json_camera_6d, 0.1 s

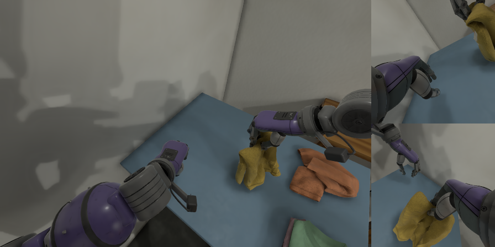R 195 59 457, -7 63 78, -77 -52 36, 1, tips 15 34 124, 21 51 126, 3 49 126, -12 47 122. L -15 121 499, 7 46 88, -26 86 -43, 27, tips 15 -26 124, 21 -68 125, 4 -68 125, -13 -68 122. Base. Head 8 48. Camera 544, 0 -67 -74
{"right": {"position": [0.195, 0.059, 0.457], "rotation": [-0.632, 0.576, -0.519, -0.772, -0.524, 0.359], "gripper": 0.001, "thumb": [0.015, 0.034, 0.124], "index": [0.021, 0.051, 0.126], "middle": [0.003, 0.049, 0.126], "ring": [-0.012, 0.047, 0.122]}, "left": {"position": [-0.015, 0.121, 0.499], "rotation": [0.964, 0.199, -0.178, -0.258, 0.864, -0.433], "gripper": 0.027, "thumb": [0.015, -0.026, 0.124], "index": [0.021, -0.068, 0.125], "middle": [0.004, -0.068, 0.125], "ring": [-0.013, -0.068, 0.122]}, "base": [0.000, 0.000, 0.000], "head": [0.139, 0.836]}

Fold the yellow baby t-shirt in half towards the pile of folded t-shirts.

{"right": {"position": [0.198, 0.048, 0.444], "rotation": [-0.638, 0.570, -0.517, -0.763, -0.556, 0.329], "gripper": 0.000, "thumb": [0.021, 0.077, 0.100], "index": [0.018, 0.023, 0.111], "middle": [0.006, 0.034, 0.117], "ring": [-0.012, 0.047, 0.122]}, "left": {"position": [-0.015, 0.121, 0.499], "rotation": [0.964, 0.199, -0.177, -0.258, 0.864, -0.433], "gripper": 0.027, "thumb": [0.015, -0.026, 0.124], "index": [0.021, -0.068, 0.125], "middle": [0.004, -0.068, 0.125], "ring": [-0.013, -0.068, 0.122]}, "base": [0.000, 0.000, 0.000], "head": [0.139, 0.836]}
